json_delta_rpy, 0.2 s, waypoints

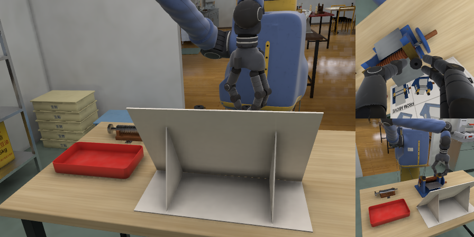R 739 103 175, 1 0 -100, 37 93 0, 35, tips 0 -30 177, 15 28 178, -15 28 178. Camera 1589 312 492, -82 -43 -38, -44 89 -7

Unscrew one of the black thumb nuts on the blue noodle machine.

{"arm": {"position": {"x": -0.6, "y": 0.9, "z": 0.5}, "rotation": {"roll": 0.0, "pitch": 0.0, "yaw": -20.6}, "thumb": {"thumb_x": 0.0, "thumb_y": -0.5, "thumb_z": 0.0}, "index": {"index_x": 0.0, "index_y": 0.1, "index_z": -0.1}, "middle": {"middle_x": 0.0, "middle_y": -0.7, "middle_z": 0.0}}}
